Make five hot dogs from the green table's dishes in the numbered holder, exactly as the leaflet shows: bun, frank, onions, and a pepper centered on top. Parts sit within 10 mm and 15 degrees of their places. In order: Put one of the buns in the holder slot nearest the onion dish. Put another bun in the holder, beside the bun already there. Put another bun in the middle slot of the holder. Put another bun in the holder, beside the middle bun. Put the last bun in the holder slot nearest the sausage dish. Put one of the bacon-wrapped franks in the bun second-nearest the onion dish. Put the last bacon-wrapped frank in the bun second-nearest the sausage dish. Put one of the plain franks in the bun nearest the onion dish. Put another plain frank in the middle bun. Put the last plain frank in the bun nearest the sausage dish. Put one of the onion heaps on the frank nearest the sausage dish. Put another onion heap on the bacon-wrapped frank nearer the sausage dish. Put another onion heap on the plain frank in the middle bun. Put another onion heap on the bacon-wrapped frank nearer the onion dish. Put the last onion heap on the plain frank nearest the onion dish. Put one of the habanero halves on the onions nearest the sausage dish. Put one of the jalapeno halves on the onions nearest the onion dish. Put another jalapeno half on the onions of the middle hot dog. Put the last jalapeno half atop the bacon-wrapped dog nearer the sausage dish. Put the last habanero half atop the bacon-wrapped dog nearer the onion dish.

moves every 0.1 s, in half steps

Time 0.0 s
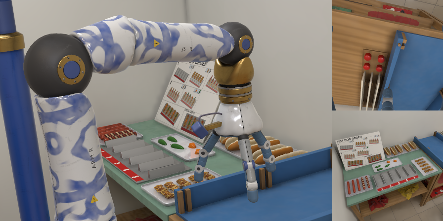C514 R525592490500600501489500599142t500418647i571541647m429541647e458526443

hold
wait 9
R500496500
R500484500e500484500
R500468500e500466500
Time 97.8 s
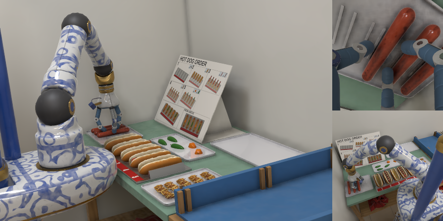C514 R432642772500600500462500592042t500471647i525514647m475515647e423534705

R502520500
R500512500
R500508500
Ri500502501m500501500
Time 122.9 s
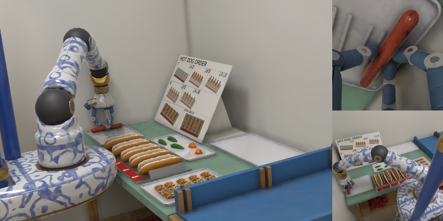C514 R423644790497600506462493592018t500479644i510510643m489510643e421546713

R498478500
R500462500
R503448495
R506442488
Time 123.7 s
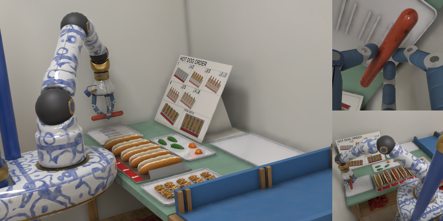C514 R426629782498600506461493592017t500478645i511509643m489509643e422531703

R539494403496498499500e508444445
R539496403496496499500e506450445
R539496401496496499500
R541496400494498499500
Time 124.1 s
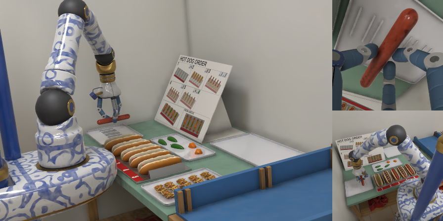C514 R436628759499600505458495591017t500478645i511509643m489509643e424519690

R541496400494498499500
R539496403
R535496412496498499500
R530496425496498499500
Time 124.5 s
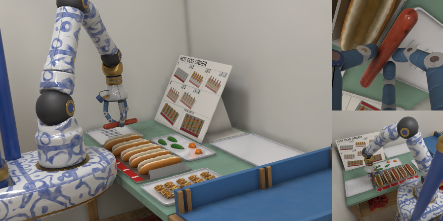C514 R444627738499600502457498590017t500478645i511509643m489509643e426512678

R522498446496498499500
R515498466
R507500484
R501500496
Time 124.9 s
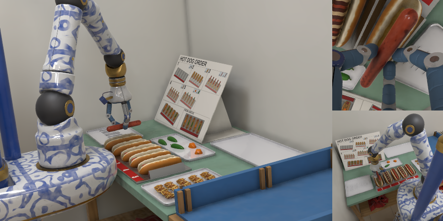C514 R447627730500600501456499590017t500478645i511509643m489509643e427509673

R500500500498500500500
hold
hold
R500504500
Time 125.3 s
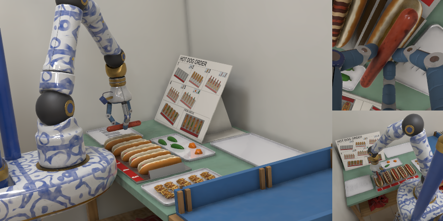C514 R447627730500600500456500590017t500478645i511509643m489509643e427509673

R500512498
R500520498
R500524498
R500526498
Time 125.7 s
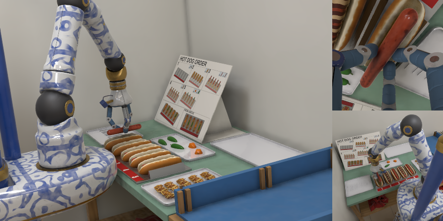C514 R447631730500600500456500590017t500478645i511509643m489509643e428511676

R500524498
R500516498
R500508500t500507498i496496498m504495498
R500504500t500503499i499498499m501498499
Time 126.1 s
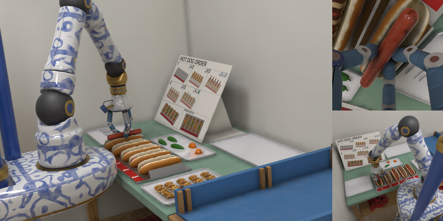C514 R447635729500600500456500590017t500478645i511509643m489509643e429512678

Rt500499500i501500500m499500500
Ri501501500m499501500
R500498500498502500500t500498500i502501500m498501500
Ri502501500m498501500
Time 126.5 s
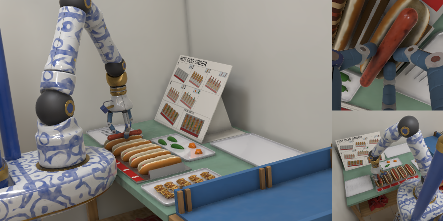C514 R447635729500600500456500590021t500476646i512510643m488510643e429512678

R500500500500500500500t500496499i504502500m496502500
Ri504502500m496502500
Rt500498500i508503502m493503502
Rt500499501i508502503m492502503
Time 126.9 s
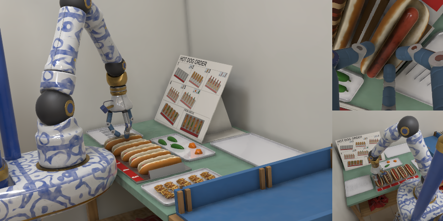C514 R447635729500600499457500590030t500472645i516512644m484512643e429512678

Ri508502503m492502503
Ri506502502m493501502
Ri505502501m494501502
Ri504502501m495501502
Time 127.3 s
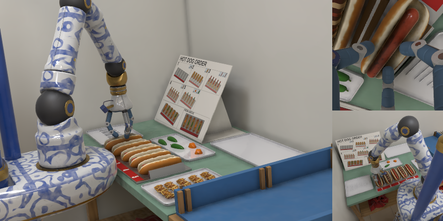C514 R447635729500600500457500590038t500472646i523513646m478514645e429512678

Rm495501502
hold
Ri502502501m496501501
R500500500
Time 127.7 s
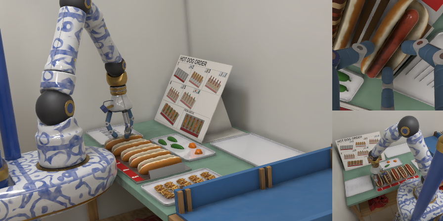C514 R447635729500600500457500590041t500472646i525514647m475514646e429512678

R500492500
R502482498500502500500t500498500i502502500m496502500
R507472484500506500500i501501500m499501500
R515468468500512500500i500500499m501500500
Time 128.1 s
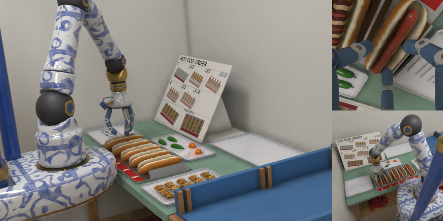C514 R448631727500600500459500591046t500470646i527516647m472515647e428511675

R527472449500522500500
R535482430500530500500
R543490416500536500500
R545496410498540500500
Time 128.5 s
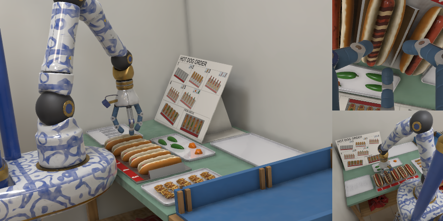C514 R457627711500600500482500598045t500470646i526516646m474515647e427506665

R547498407498542500500
R547498407498540500500
R546500405498540500500
R546500405498540498500
